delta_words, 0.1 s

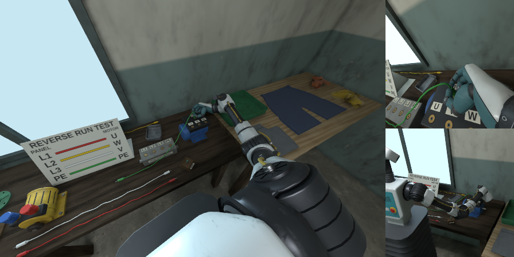R -1 561 592, -75 56 -36, -44 -2 90, 0, tips 19 37 104, 20 52 104, 6 45 63, -10 42 56, -22 41 51. Base. Head -33 49. Camera 1527, 0 76 65, 100 0 0

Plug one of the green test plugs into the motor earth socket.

R right 3 down 7 near 3 tipnear 1 open 1t499509497i501492499m500500500r500501499l500500500 B500500500
